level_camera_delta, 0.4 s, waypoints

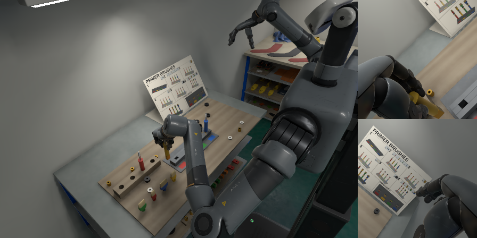R 294 448 1147, 0 100 0, -81 0 58, 96, tips 17 -13 122, 29 106 123, 6 107 125, -18 107 121. L -95 712 704, 0 100 1, 62 0 -78, 12, tips 17 -33 123, 25 -61 124, 6 -61 124, -13 -42 57. Camera 875, -4 63 78, 100 6 0

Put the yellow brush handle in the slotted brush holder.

R500500500500500500500 L567513568500500499488t501486496i499507497m500507497r500499499
